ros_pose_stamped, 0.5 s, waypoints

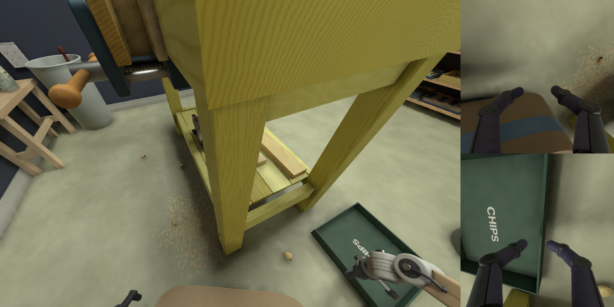R 351 -495 98, 12 -21 -97, -48 84 -24, 32, tips 0 -25 146, 0 24 146. L 176 320 154, 28 0 -96, 96 -1 28, 46, tips 0 31 146, 0 -31 146. Base. Head 4 46. Camera 219 5 881, 69 5 -72, 7 -100 0
right_pose: {position: {x: 0.3510, y: -0.4951, z: 0.0977}, orientation: {x: -0.257, y: 0.959, z: -0.119, w: 0.031}}
right_gripper: {position: 0.0318}
right_thumb: {thumb_x: 0.0000, thumb_y: -0.0247, thumb_z: 0.1463}
right_index: {index_x: 0.0000, index_y: 0.0237, index_z: 0.1465}
left_pose: {position: {x: 0.1764, y: 0.3203, z: 0.1543}, orientation: {x: 0.702, y: 0.698, z: 0.100, w: 0.098}}
left_gripper: {position: 0.0455}
left_thumb: {thumb_x: 0.0000, thumb_y: 0.0314, thumb_z: 0.1458}
left_index: {index_x: 0.0000, index_y: -0.0307, index_z: 0.1465}
base: {forward: 0.0000, left: 0.0000, turn_left: 0.000}
head: {pan: 0.067, tilt: 0.799}

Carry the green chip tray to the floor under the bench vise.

right_pose: {position: {x: 0.3463, y: -0.4940, z: 0.0498}, orientation: {x: -0.257, y: 0.959, z: -0.119, w: 0.031}}
right_gripper: {position: 0.0085}
right_thumb: {thumb_x: 0.0000, thumb_y: -0.0126, thumb_z: 0.1431}
right_index: {index_x: 0.0000, index_y: 0.0075, index_z: 0.1422}
left_pose: {position: {x: 0.1763, y: 0.3203, z: 0.1541}, orientation: {x: 0.702, y: 0.698, z: 0.099, w: 0.098}}
left_gripper: {position: 0.0454}
left_thumb: {thumb_x: 0.0000, thumb_y: 0.0312, thumb_z: 0.1458}
left_index: {index_x: 0.0000, index_y: -0.0308, index_z: 0.1463}
base: {forward: 0.0000, left: -0.0001, turn_left: 0.000}
